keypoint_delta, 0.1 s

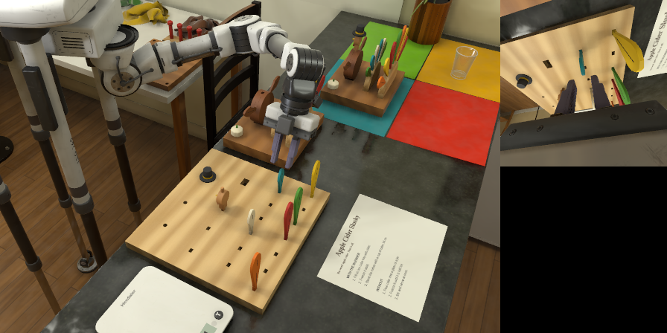R 85 717 794, -17 94 -29, 88 1 -48, 26. Base. Camera 844, 1 68 73, 100 -2 0

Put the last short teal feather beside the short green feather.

R499504498501501499501501499 B500500500
